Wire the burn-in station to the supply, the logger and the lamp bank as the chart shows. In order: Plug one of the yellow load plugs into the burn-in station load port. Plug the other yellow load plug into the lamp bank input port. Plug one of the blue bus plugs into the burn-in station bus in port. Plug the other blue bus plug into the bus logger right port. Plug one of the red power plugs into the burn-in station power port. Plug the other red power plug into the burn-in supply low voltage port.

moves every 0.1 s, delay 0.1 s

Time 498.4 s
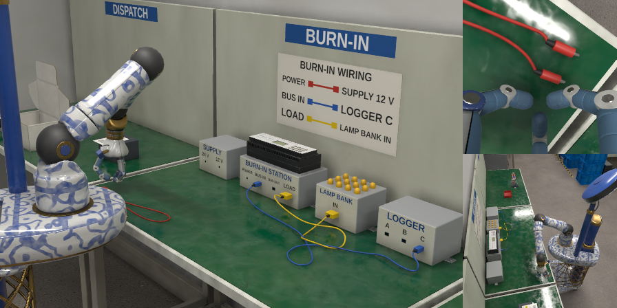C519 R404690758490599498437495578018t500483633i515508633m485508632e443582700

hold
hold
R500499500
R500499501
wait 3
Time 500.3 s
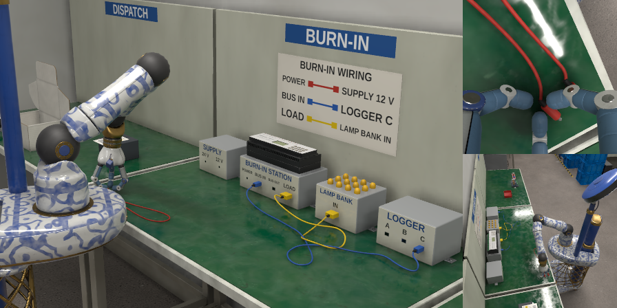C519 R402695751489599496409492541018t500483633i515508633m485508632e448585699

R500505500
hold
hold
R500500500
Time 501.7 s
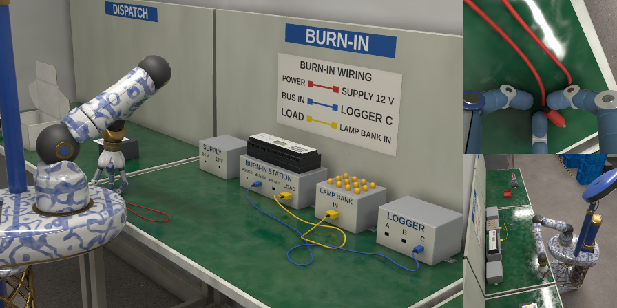C519 R402698751489599496409492541018t500483632i515509632m485508632e448587700

Rt500505500i496498500m504498500
R500501500i495497500
Rt500505500m504498500
Rt500504500i495497500m504498500
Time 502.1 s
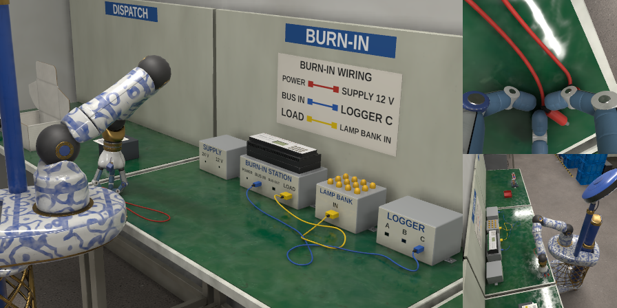C519 R402698751489599496409492541011t500487632i512507633m488507633e448587700

Rt500504500i495497499m504498500
Rt500504500i495497499m504498500
Rt500504500i500500499m500501500
Rt500505500m500501500
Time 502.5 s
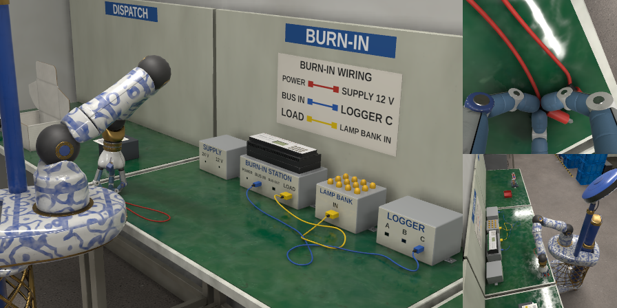C519 R402698751489599496409492541004t500491633i509505634m490505633e448587700

Rt500505500
Rt500505500
Rt500505500
Rt500503498i496496497m504498498
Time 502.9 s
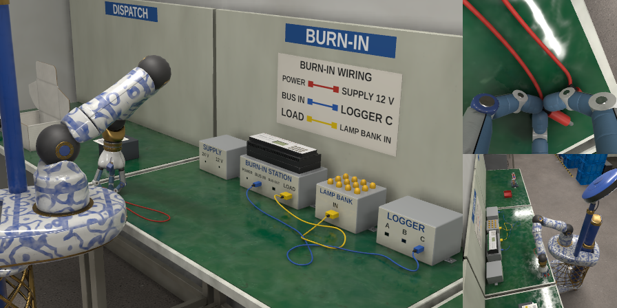C519 R402698751489599496409492541003t500495633i510507633m490506633e448587700

Rt500506495i490493493m509494494
Rt500510492i485490488m514491489
Rt500509493i487491490m512493491
Rt500505496i492493494m507498496
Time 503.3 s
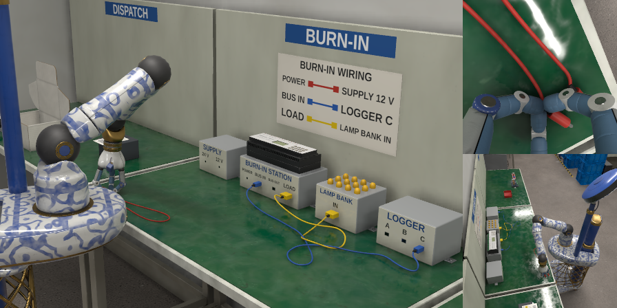C519 R402698751489599496409492541000t500497632i509507633m492503631e448588700

Rt500503498i495495496m504499498
Ri494494495m505499497
Rt500504497i493494495
Rm506498496
R500497500
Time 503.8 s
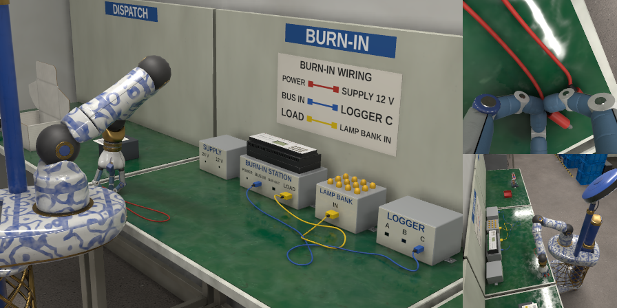C519 R402698751489599496409492541000t500497632i509507633m492503632e448588700

R500492500
R500485500t500503498i494495496m504499498
R500478499
R500474499
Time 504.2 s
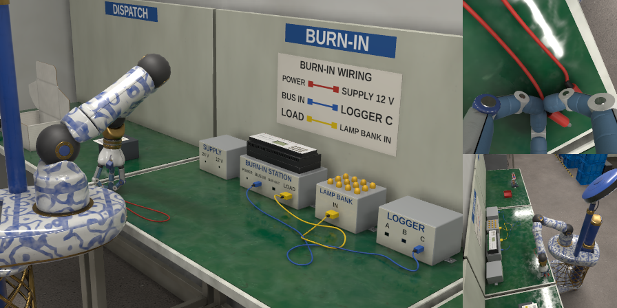C519 R402695751489599496409492541000t500497632i509507633m492503632e448586699

R500474500
R500481500
hold
R500498500
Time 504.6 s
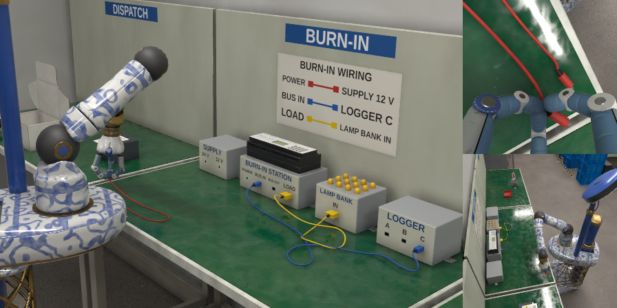C519 R402685751489599496409492541000t500497633i509507633m492503632e447580694

hold
hold
R506496500499507499500
R515489499498517499500
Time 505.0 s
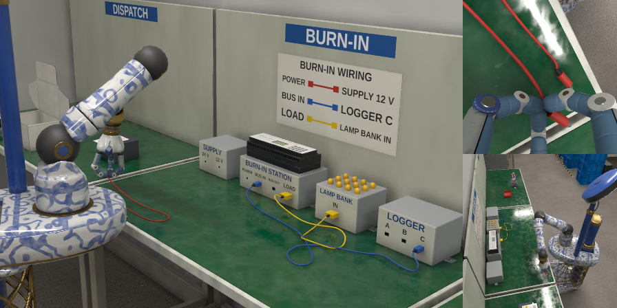C519 R402684751489599496409492541000t500497633i509507633m492503632e447580694

R525484498498525498500e500487483
R531483498498527498500e501487480
R537482498498528498500e500487479
R543482497497528498500e500488479
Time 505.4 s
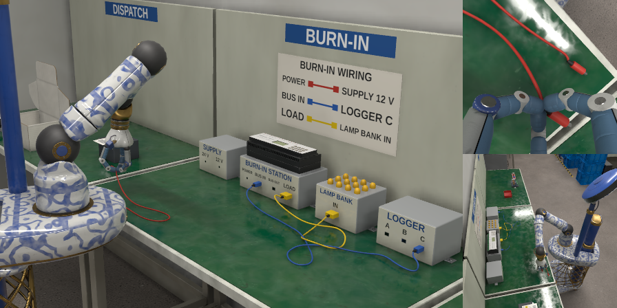C519 R411679750490599496426495567000t500497633i509507633m492503632e446575688

R548484497497528498500e501490481
R551487497498528497500e502493483
R554491497498528497500
R557494497498528498500
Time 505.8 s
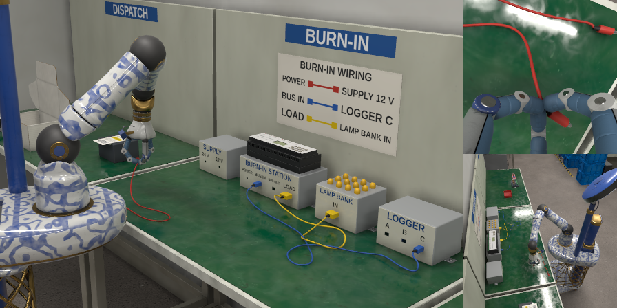C519 R431672749492600496460500591000t500497633i509507633m492503632e447571679

R558499498498527498500
R559503498499528497500
R558508499499528497500e511513500
R557512499499528497500e514518503
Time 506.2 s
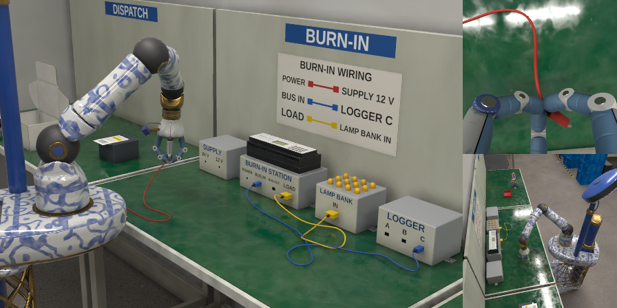C519 R455671747493600497500503600000t500497633i509507634m492503632e450572676

R555516500499528497500
R552519500499527497500
R547521501499526497500
R544523502499526497500
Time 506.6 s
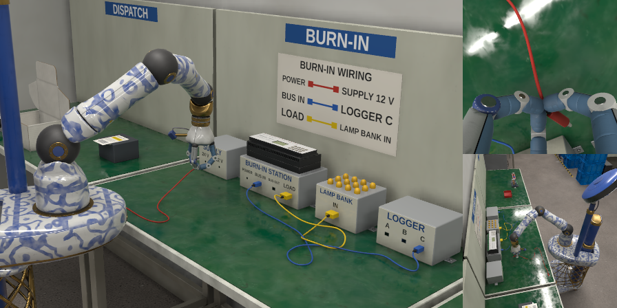C519 R479678746494600497540505592000t500497633i509507634m492503632e455581679

R537522504500522498500
R530520504500515498500
R523516505500508498500
R517513506
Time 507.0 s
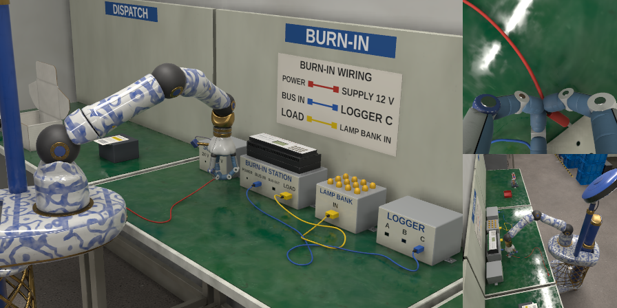C519 R495687747495600497566505575000t500497633i509507634m492503632e460591684

R510508505
hold
hold
hold
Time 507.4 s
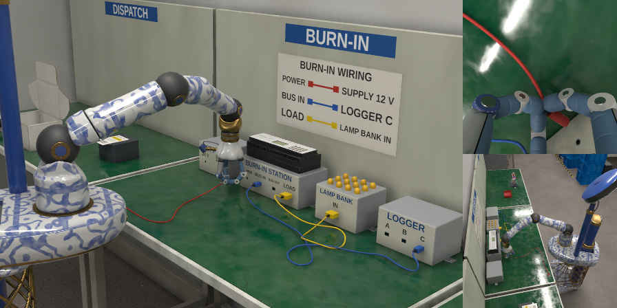C519 R500691749496600497568505573000t500497633i509507634m492503632e461597687

R500500500
R501500500
R505499500502499498500
R509498500503497497500
R510498500504496496500
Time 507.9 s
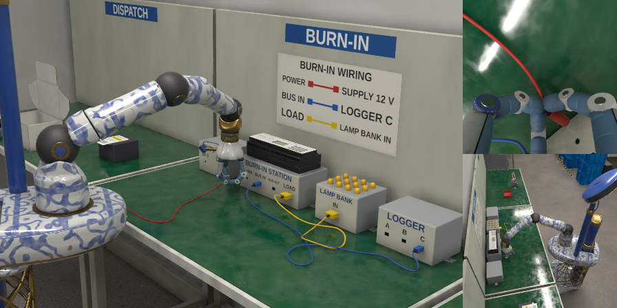C519 R501691749498600498568503573000t500497633i509507634m492503632e461596686

R509498501504497496500
R507498501502498497500
R505499501
R503500501
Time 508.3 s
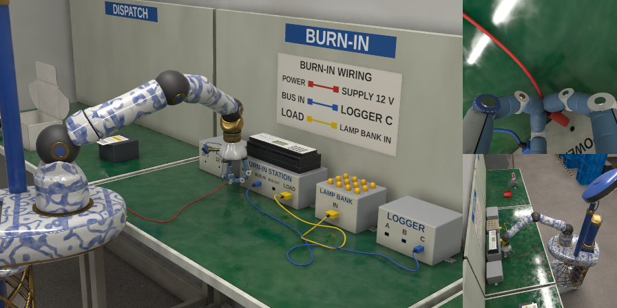C519 R505690749503600502564496576000t500497633i509507634m492503632e461595685

hold
hold
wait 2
R501500500
R502501500
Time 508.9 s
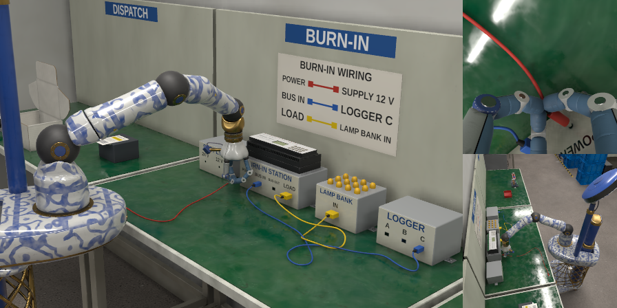C519 R506690749503600502564496576000t500497633i509507634m492503632e461596685

R502502500
R502502500
hold
R501500501
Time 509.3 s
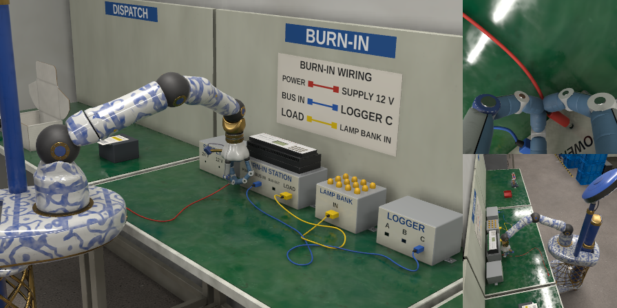C519 R507691749503600502564496577000t500497633i509507634m492503632e462597685

R502499501
hold
R501499501502502499500
R500499501503503498500
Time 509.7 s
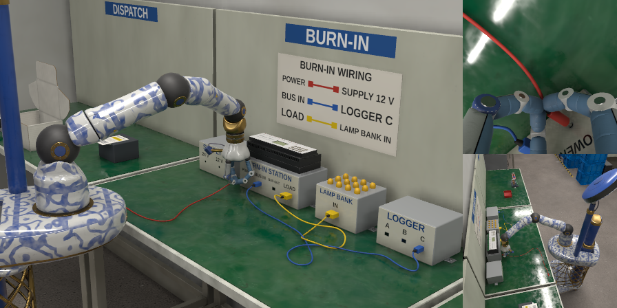C519 R507691749503600503564496576000t500496633i509507634m492502632e462597685

R500498501503504497500t500504497
R500498501503504496500e500493494
R501498501503504496500
R501499500503504497500
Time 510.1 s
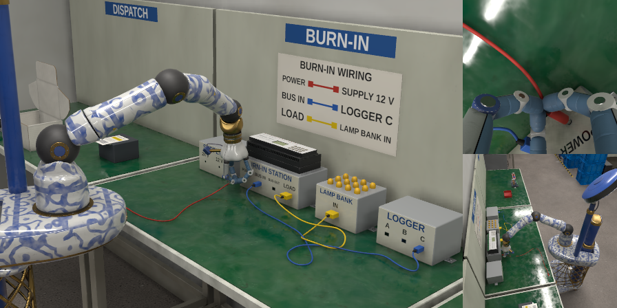C519 R507690750508599507568490572000t500496633i509507634m492502632e461594683

R501499501503504497500
R501498501502503497500
R501498501501502498500
hold
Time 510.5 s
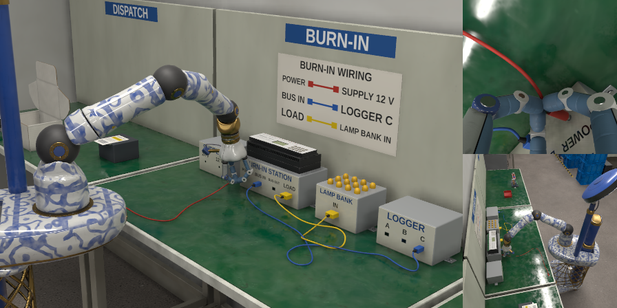C519 R507690750513599509571485569000t500496633i509506634m492502632e460591682

hold
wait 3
R501499501
R503499502
R504499503
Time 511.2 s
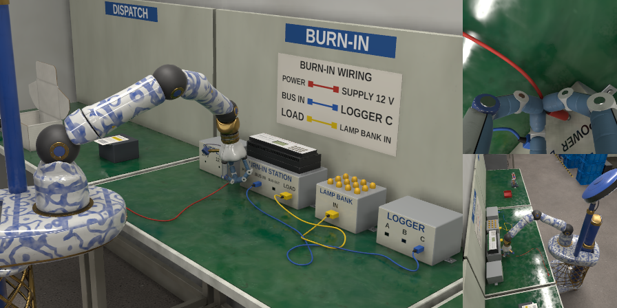C519 R507689750513599509571484568000t500496633i509506634m492502632e460591682

R504500504
R505500504
R506500504
R506500504
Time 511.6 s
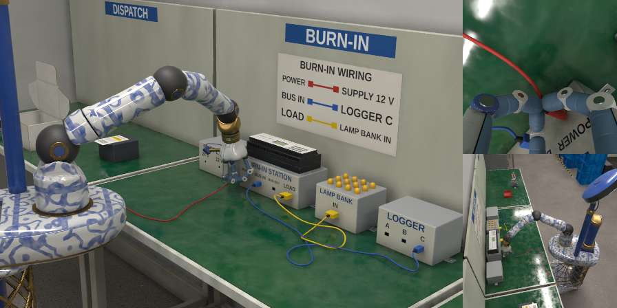C519 R508689751513599509571484568000t500495633i509506633m492501632e460592683

R506500504i494497496m505501497
R506500504t500507496i493496495m506500496
R506499504m507500496
R506499505t500508495i491495494m508500495
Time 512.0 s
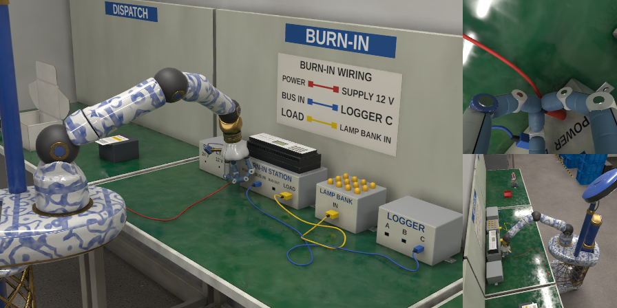C519 R509690752513599509571485568001t500494634i509505633m491500632e461593684

R507499505t500509494i491495493
R508499506t500510494i490496493m509500494
R508499507t500511493i490496492m510500493
R509499507t500512493i489496492
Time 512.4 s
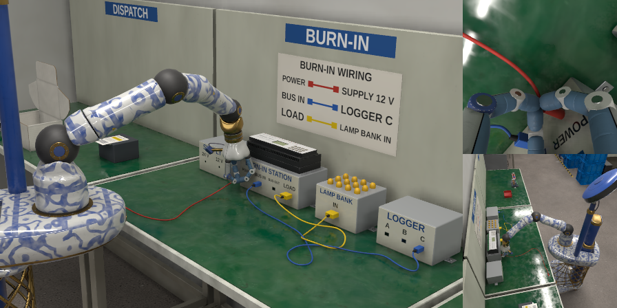C519 R510690752512599509571485568002t500492634i509503633m491499632e461594685

R501500500t500514492i488496491m511500492
R500500500
Rt500514491i487495489m512498490
Rt500513491i487493489m513497490
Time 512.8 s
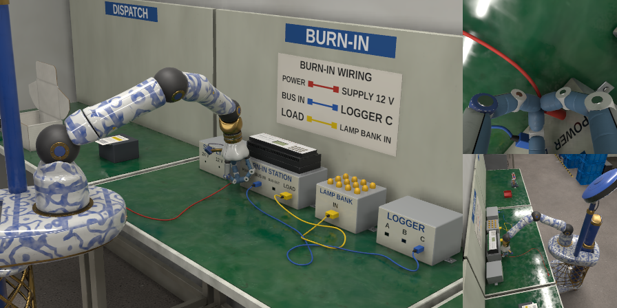C519 R509690752513599509571484568001t500493634i509504633m491500632e461593684

Rt500514490i486493488m514497489
hold
R502499502t500515489i485492487m515496488
R501499500i484492486m515496487
R500499499t500516488i483491485m516495486
R499499498
R499499498t500512491i487492489m513496490
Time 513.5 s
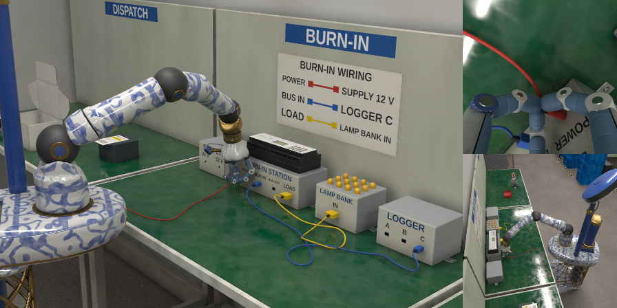C519 R509690752513599509571484568000t500494634i509505633m492501632e461593684

R499499499t500510493i490494492m509498493
Rt500507495i493495495m506499496
Rt500506496i494496496m505500497
hold
R500499499
R499499499
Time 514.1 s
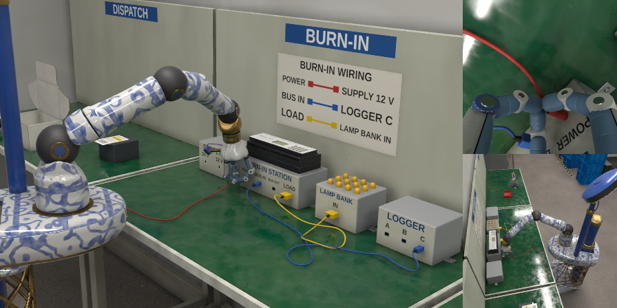C519 R508690751513599509571484568000t500495634i509506634m492502633e460592683

R498499498
Rm506499496
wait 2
R500500500t500504496i495495495m505499496
Rt500497497i499498497m500501497
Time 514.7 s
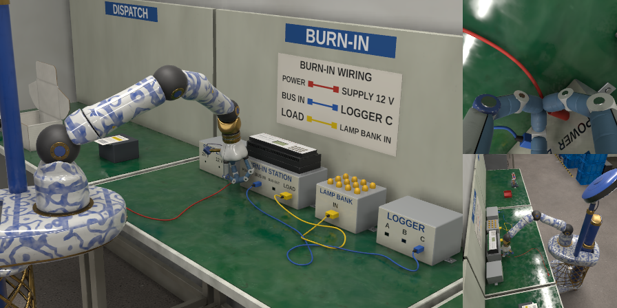C519 R508689751513599509571484568000t500496634i509507634m491504633e460592683

Rt500489499i504501499m496504499
R500499500t500487500i506502500m494505500
Rt500490500i507502500m494505501
R499498499i504502500m496502501
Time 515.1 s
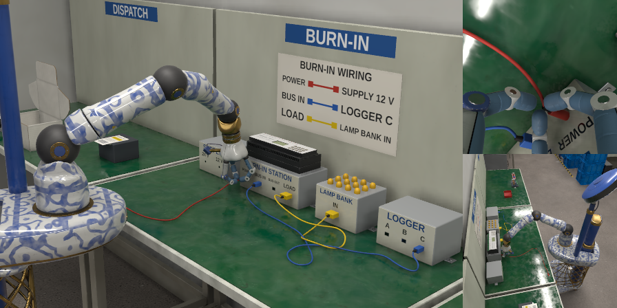C519 R508689751513599509571484568014t500485633i513508633m487507632e460592683

R499496499i502501500m499501500
R498493499
R498489498
R496485497
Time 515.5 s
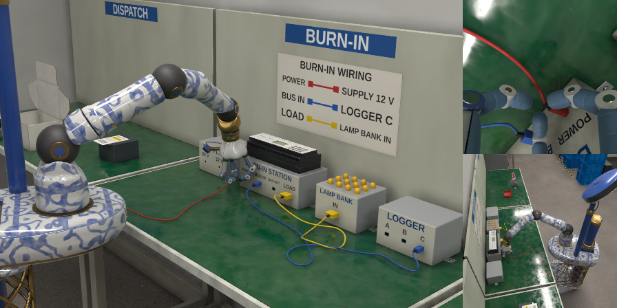C519 R508687751513599509571484568019t500483632i515509633m485509633e460590682

R488482494
R478481493500498500500
R465479493499491500500
R455479495497484500500
